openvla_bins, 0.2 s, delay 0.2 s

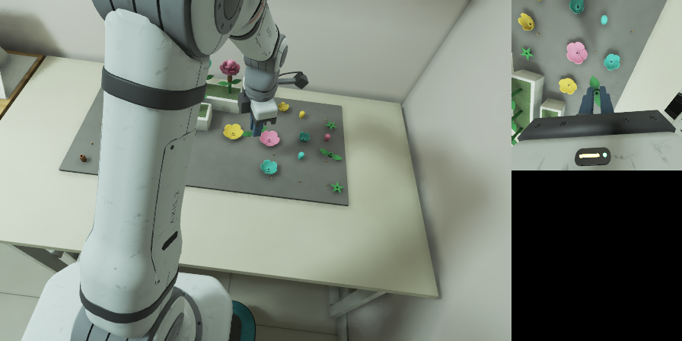R 0 -102 778, -8 54 84, 28 82 -50, 11. Base. Camera 738, 8 -54 -84

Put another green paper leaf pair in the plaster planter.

97 106 125 128 130 130 20 128 128 128
